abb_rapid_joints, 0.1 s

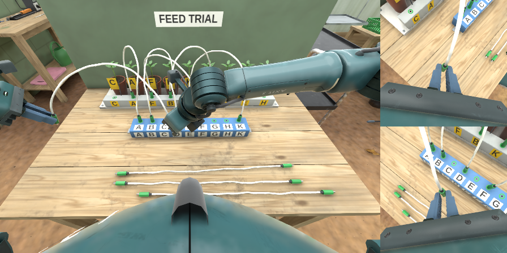R joints 96 23 -98 116 -113 62 50, 422 44 138, 35 37 -86, 76 -65 3, 11. L joints 104 87 -105 97 -66 68 -54, 442 418 150, 29 -43 -86, -86 -52 -3, 11. Torso joints 355. Base. Head 0 48. Camera 108 -1 481, 67 0 -74, 0 -100 0
T_ROB_R: MoveAbsJ [95.7,22.9,-98.4,116.0,-112.6,61.9,50.3], vmax, fine, tool0;
T_ROB_R: g_MoveTo 11.5;
T_ROB_L: MoveAbsJ [104.1,87.4,-105.0,97.2,-66.0,68.3,-54.3], vmax, fine, tool0;
T_ROB_L: g_MoveTo 11.5;
Set_torso [355.1];
Set_base [0.0,0.0,0.0];
Set_head [-0.1,47.9];

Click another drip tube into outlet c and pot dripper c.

T_ROB_R: MoveAbsJ [94.1,17.5,-98.1,116.1,-126.8,69.0,73.0], vmax, fine, tool0;
T_ROB_R: g_MoveTo 0.0;
T_ROB_L: MoveAbsJ [103.7,87.4,-103.6,99.3,-66.0,58.8,-42.5], vmax, fine, tool0;
T_ROB_L: g_MoveTo 0.5;
Set_base [-0.1,0.0,0.0];
Set_head [0.0,47.8];
